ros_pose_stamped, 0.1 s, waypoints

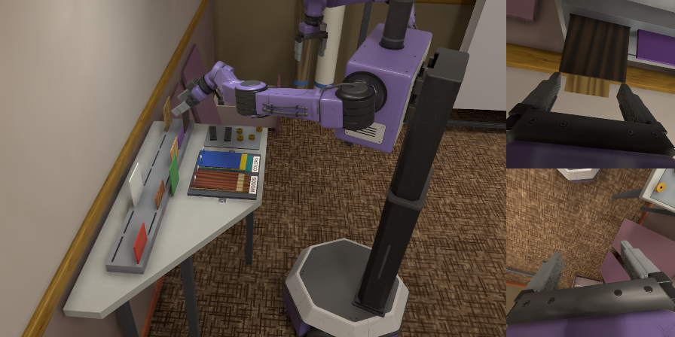R 383 -291 257, 0 0 -100, 62 79 0, 94. L 738 89 128, 71 30 -63, -39 92 0, 94. Base. Camera -114 1199 935, 34 -70 -63, -89 -45 2
right_pose: {position: {x: 0.3829, y: -0.2915, z: 0.2570}, orientation: {x: 0.326, y: 0.945, z: 0.002, w: 0.000}}
right_gripper: {position: 0.0940}
left_pose: {position: {x: 0.7384, y: 0.0891, z: 0.1277}, orientation: {x: -0.179, y: 0.885, z: 0.086, w: 0.421}}
left_gripper: {position: 0.0940}
base: {forward: 0.0000, left: 0.0000, turn_left: 0.000}

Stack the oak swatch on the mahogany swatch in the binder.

right_pose: {position: {x: 0.3826, y: -0.2915, z: 0.2568}, orientation: {x: 0.322, y: 0.947, z: 0.001, w: -0.001}}
left_pose: {position: {x: 0.7585, y: 0.0938, z: 0.1127}, orientation: {x: -0.173, y: 0.886, z: 0.086, w: 0.421}}
base: {forward: 0.0002, left: 0.0000, turn_left: 0.000}
